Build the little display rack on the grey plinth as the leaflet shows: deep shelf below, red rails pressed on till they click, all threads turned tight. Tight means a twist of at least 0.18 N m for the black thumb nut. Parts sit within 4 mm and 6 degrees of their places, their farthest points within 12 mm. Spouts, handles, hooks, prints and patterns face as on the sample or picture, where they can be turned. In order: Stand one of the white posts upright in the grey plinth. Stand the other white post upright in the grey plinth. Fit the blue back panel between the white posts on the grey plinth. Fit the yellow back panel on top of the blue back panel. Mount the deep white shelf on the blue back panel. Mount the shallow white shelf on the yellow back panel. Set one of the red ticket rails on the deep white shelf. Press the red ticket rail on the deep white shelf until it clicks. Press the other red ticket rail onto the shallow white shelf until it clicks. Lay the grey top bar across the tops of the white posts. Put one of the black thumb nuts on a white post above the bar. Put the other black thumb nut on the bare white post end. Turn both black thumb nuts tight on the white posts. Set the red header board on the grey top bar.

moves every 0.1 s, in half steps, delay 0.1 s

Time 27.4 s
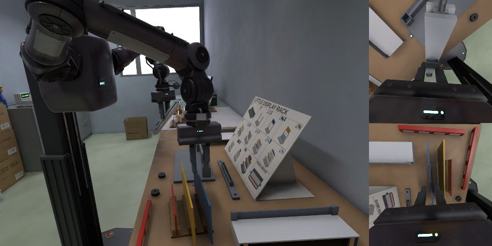C515 R511570373501600490401500488022e448470351 L479558486505600496433500426024e468458555

L558450480477460467500e478496523
L565454484479460464500e489494509
L570458490483458462500e500492494
L576466495485458461500e511490477
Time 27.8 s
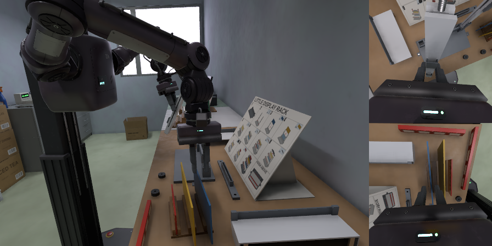C515 R511570373501600490401500488022e448470351 L494547482535592485460500409024e462457561

L578476499489460459500e523488461
L574492507493462461500e535492443
L567510511496464463500e545500427
L551532510498472470500e549512425
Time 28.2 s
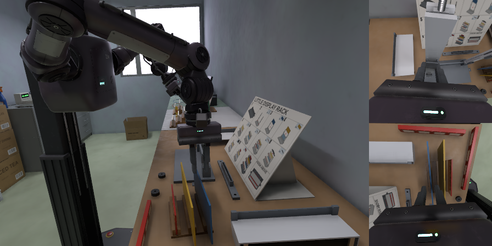C515 R511570373501600490401500488022e448470351 L511544482564576493489500401024e467455553

L533550509500480480500
L514548508500490489500
L500534506
L494516503
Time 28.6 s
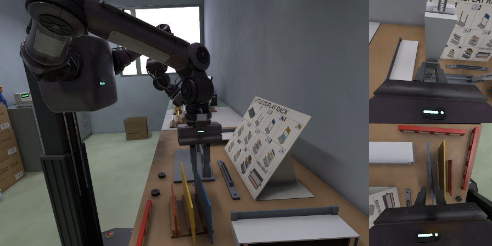C515 R511570373501600490401500488022e448470351 L518553483574567501502499400024e476459540

L494504503
hold
R499498501
hold
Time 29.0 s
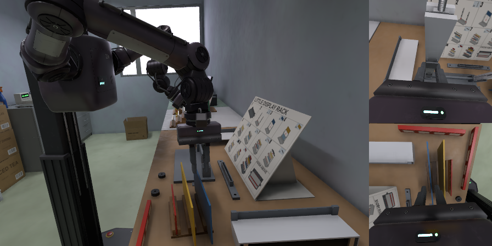C515 R511570373501600490401500488022e448470351 L518555484574567501502500400024e477460539

hold
L497500503
L497504500501498499500
L497506500
L497508500
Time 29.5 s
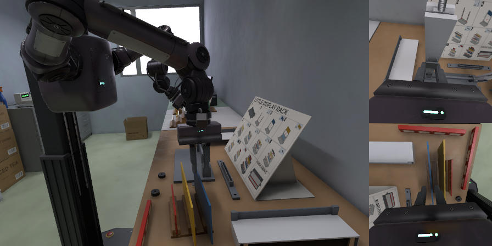C515 R511570373501600490401500488022e448470351 L518556484574567502502500400024e477461538

L499508501
L497508503
L496510502
L496510502
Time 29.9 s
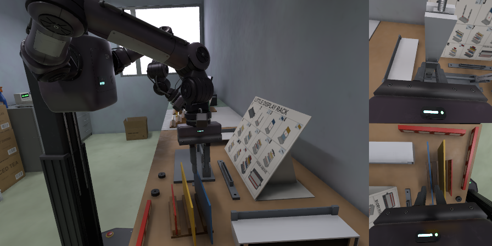C515 R511570373501600490401500488022e448470351 L518558483574567502502500400024e478462537

L497508503
L499508501
L499508501
L497508503
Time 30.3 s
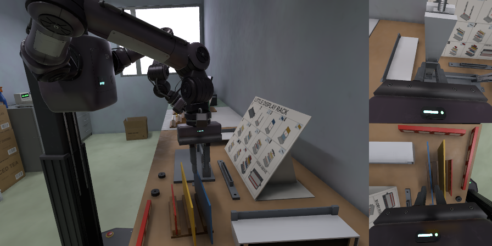C515 R511570373501600490401500488022e448470351 L518561483574567502502500400024e479464536

L496508502
L497510500
L499510501
L496508502
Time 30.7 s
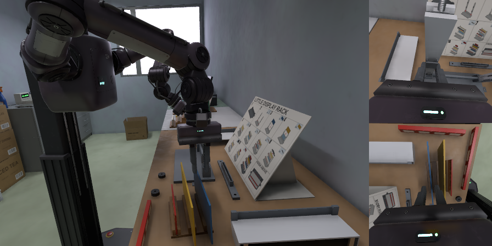C515 R511570373501600490401500488022e448470351 L518563484574567502502500400024e480466536

L496508502
L497510503e503504491
L499510501
L499508501
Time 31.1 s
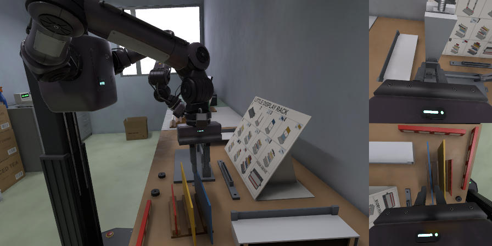C515 R511570373501600490401500488022e448470351 L518566484574567502502500400024e481467535

L496508502
L496506502e504516504
L499506501e504520507
hold
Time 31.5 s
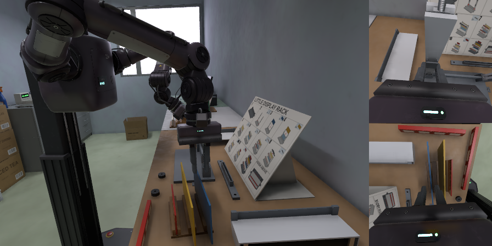C515 R511570373501600490401500488022e448470351 L518568483574567502502501400024e481469534

hold
hold
R500504500
R501512501
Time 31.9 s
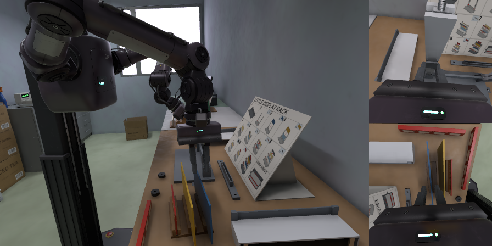C515 R511570373501600490401500488022e448470351 L518568483574567502503500400024e482470535

R500522503
R500530503499500499500e511522503
R500534500e511532500
R499534501e511532500
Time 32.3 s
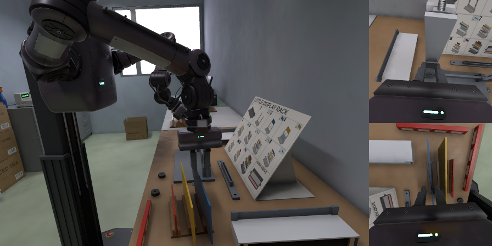C515 R511575373501599490401500488022e450473351 L518568483574567502503500400024e481470535

R499524501
R499514501
hold
hold
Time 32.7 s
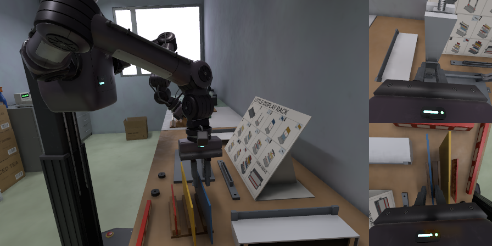C515 R511581373501599490401500488022e451478351 L518568483574567502503500400024e482470535

R500498503500500500478
hold
R499498501
hold
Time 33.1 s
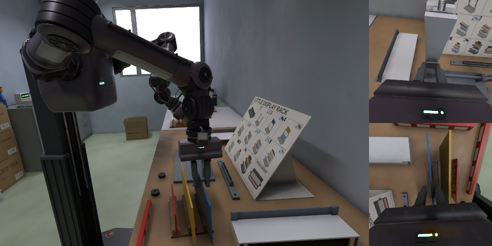C515 R511581373501599490401500488015e451478351 L518568483574567502502500400024e482470535

hold
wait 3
L499498501
hold
hold
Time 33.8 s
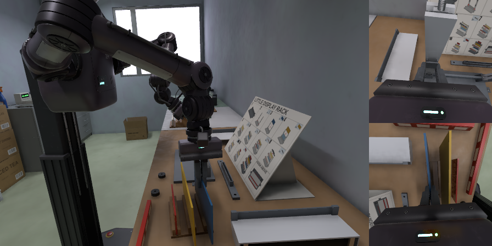C515 R511581373501599490401500488003e451478351 L518568483574567502502500400024e482469535

hold
L496500502499500499516
hold
hold
hold
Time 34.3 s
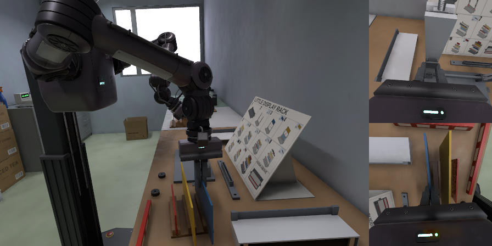C515 R511581373501599490401500488003e451478351 L518568484574567502502500400024e481469535

L499498501
hold
hold
R499492501 L492496500
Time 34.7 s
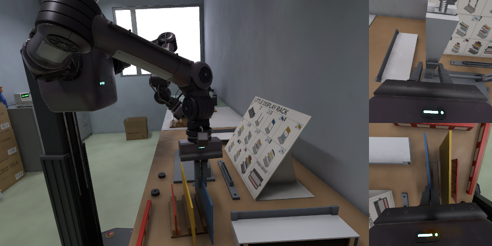C515 R511581373501599490401500488003e451478351 L518568484574567502502500400040e481469536

R499482501 L486494500
R497468503 L476484502501500501500
R497456503 L466472501501500501484
R496436504 L459468505
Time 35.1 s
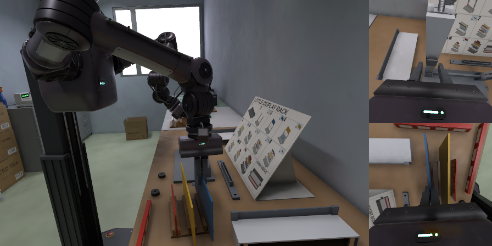C515 R511578373501599490401500488003e450476351 L516566483574567502502500400040e481469535

R496416510 L458468512e491472489
R493400519499504501500e495456511 L463468531e480456498
R489390529499506501500e495438523 L467468552e473466537
R487390543501506501500e492424534 L490474565e464490593
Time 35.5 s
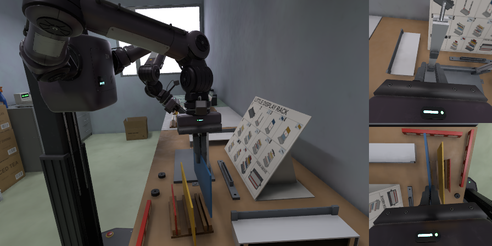C515 R511560374501599490401500489003e447469350 L507559486574567502502501400024e479461533

R486394556501508501500e493418545 L520482574
R485406571499508501500e496424554 L547490572e431528642
R485416582500508500500e499430562 L562494562500500497500e427560632
R491432591500508500500e503438569 L556498545e442568599
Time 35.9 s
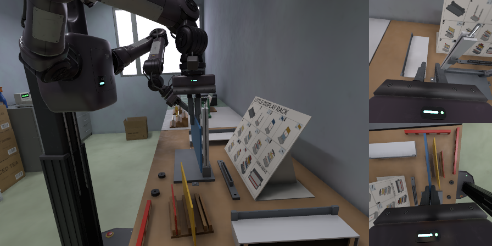C515 R508537386500599490400500495003e444452359 L511555501574567502503500400024e467462559

R497446599500508500500e515454572 L536500529e462554558
R502460599e519462576 L519500512e482530527
R507472592503502500500e522476573 Le496512507
R507482571e521490553 L499498499
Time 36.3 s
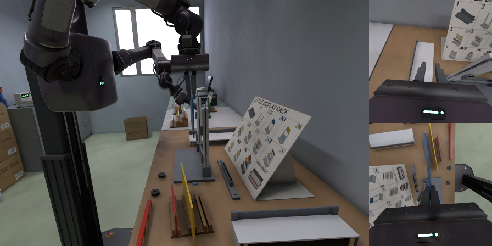C515 R507525405500599489400500500003e446440374 L520555509575567502503501400024e457473574

R504492545
R502496521
R499498504
hold
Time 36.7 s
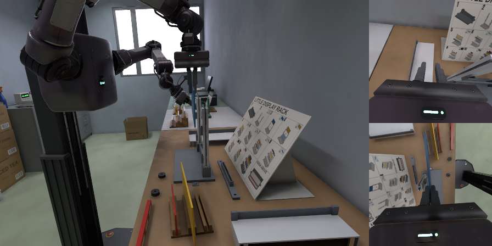C515 R509522420500600490400500501003e449438382 L520555509575566502503500400024e457474575

hold
hold
hold
L497498497
R497500494 L497498494
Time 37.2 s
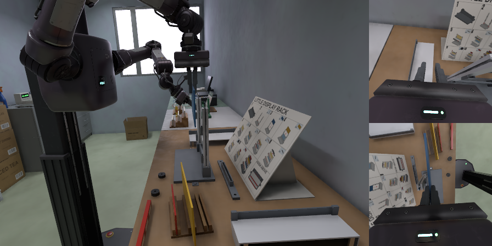C515 R509522420500600491400500501003e449438382 L520555509575567502503500400024e457474575

hold
hold
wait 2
R496496499
R496488499e503490506 L497488497e504490496
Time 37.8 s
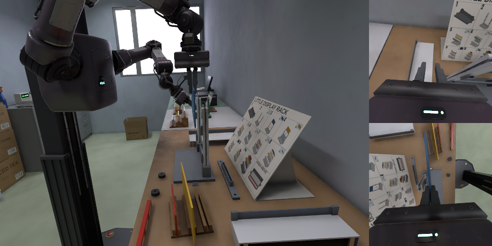C515 R509522419500600491400500501003e449438382 L520555508575567502502501400024e458473574

R497472497e503474506 L497470497e504474496
R497456497e503464506 L497456497e503462497
R496448499e502460507 L496448499e501458499
R496454499e504462507 L497452500e503460497
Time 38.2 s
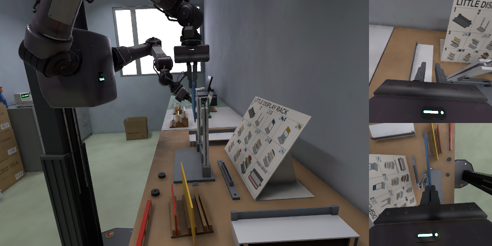C515 R509517419500600491400500501003e448433382 L520549508575566502502501400024e458468574

R497460500e506464506 L499460499e504462496
R499464499e507464504 L499464499e506462497
R497470497e509466503 L499470499e507464496
R497486497e508480500 L497484500e507478496
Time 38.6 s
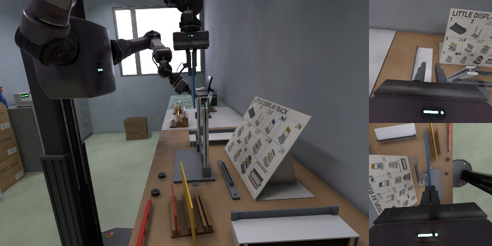C515 R509507419500600491400500501003e448424383 L520540508575567502502501400024e458459574

Le506494497
L497498497
L497496497500500500500
hold
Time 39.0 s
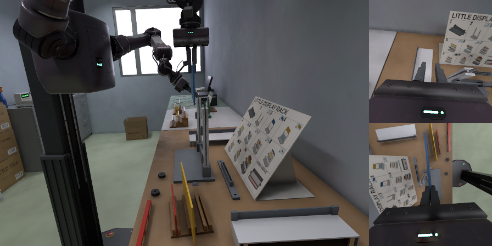C515 R509506419500600491400500501003e449421382 L520538508575567502503501400024e458456574

B500499501
B498493510
B494482525
B491472538
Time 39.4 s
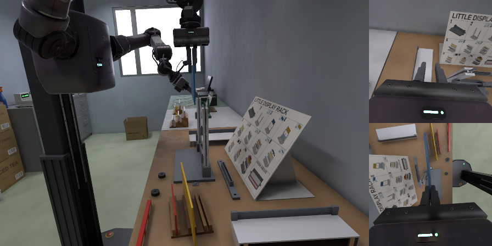C515 R510506420500600490400500500003e449421382 L520538508574567503503501400024e456456574

L493494490 B491470540
B493477530
B496490513
hold
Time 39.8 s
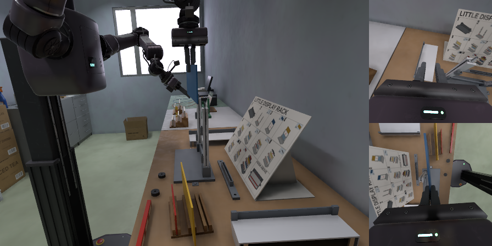C515 R508505420501600491401500489003e453421377 L508537510574566511514501401024e440456569

hold
hold
R493496499
hold
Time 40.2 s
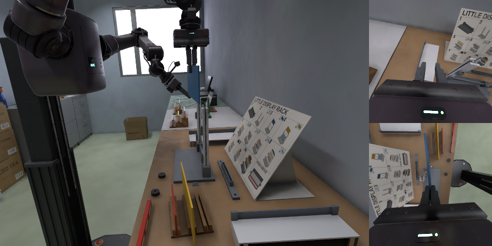C515 R510506423501600490401499488003e453421378 L510539513573567512515500401024e439456569

hold
hold
hold
hold
